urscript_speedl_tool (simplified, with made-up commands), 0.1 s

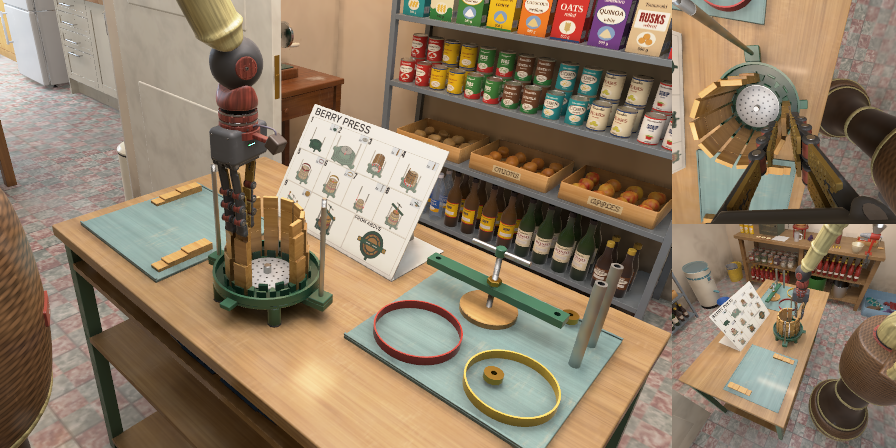R -147 475 862, -1 100 0, -53 0 -85, 19. Base. Camera 678, 2 48 88, 100 -4 0

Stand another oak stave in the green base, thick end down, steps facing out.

speedl(in_tool([-0.093, -0.034, -0.108, 0.00, -0.08, 0.26]), a=5)
rq_move(170)
set_base([0.000, 0.000, 0.00])
